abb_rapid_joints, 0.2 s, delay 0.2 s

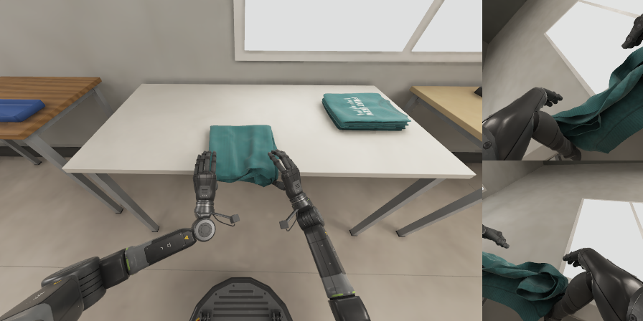R joints 5 9 -7 93 -31 32 53, 529 -111 822, 80 56 -20, 25 -1 97, 96, tips 16 -12 123, 21 106 124, 4 106 125, -13 107 122, -28 103 103. L joints 30 30 -69 97 -86 -67 113, 535 103 818, 97 -1 -25, -25 0 -97, 96, tips 15 13 123, 21 -105 124, 4 -106 125, -13 -106 122, -29 -104 102. Torso joints 224. Base. Head 0 42. Camera 128 0 1309, 67 0 -75, 0 -100 0
T_ROB_R: MoveAbsJ [5.0,8.5,-7.3,92.8,-30.8,32.3,53.3], vmax, fine, tool0;
T_ROB_R: g_MoveTo 96.0;
T_ROB_R: Set_thumb [15.5,-12.4,122.6];
T_ROB_R: Set_index [21.3,105.6,124.3];
T_ROB_R: Set_middle [3.8,106.2,125.2];
T_ROB_R: Set_ring [-12.7,106.7,122.0];
T_ROB_R: Set_little [-27.7,102.7,103.1];
T_ROB_L: MoveAbsJ [30.4,30.4,-68.6,97.1,-86.1,-67.5,112.7], vmax, fine, tool0;
T_ROB_L: g_MoveTo 96.0;
T_ROB_L: Set_thumb [15.3,12.6,122.9];
T_ROB_L: Set_index [21.2,-105.1,124.5];
T_ROB_L: Set_middle [3.8,-106.3,125.1];
T_ROB_L: Set_ring [-12.8,-106.3,121.9];
T_ROB_L: Set_little [-28.6,-104.4,102.2];
Set_torso [224.4];
Set_base [0.0,0.0,0.0];
Set_head [-0.1,42.1];

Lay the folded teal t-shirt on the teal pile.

T_ROB_R: MoveAbsJ [4.8,8.7,-7.4,93.5,-30.8,31.9,53.4], vmax, fine, tool0;
T_ROB_R: Set_thumb [15.5,-6.4,124.6];
T_ROB_R: Set_index [21.3,104.6,125.3];
T_ROB_R: Set_middle [3.8,104.2,125.2];
T_ROB_R: Set_ring [-12.7,104.7,122.0];
T_ROB_R: Set_little [-27.8,101.4,103.8];
T_ROB_L: MoveAbsJ [30.2,30.6,-68.6,97.5,-86.1,-67.5,112.5], vmax, fine, tool0;
T_ROB_L: Set_thumb [15.3,10.6,122.9];
T_ROB_L: Set_index [21.2,-103.1,124.4];
T_ROB_L: Set_middle [3.8,-104.2,125.1];
T_ROB_L: Set_ring [-12.7,-105.3,121.9];
T_ROB_L: Set_little [-27.6,-103.4,103.2];
Set_base [0.2,0.0,0.0];
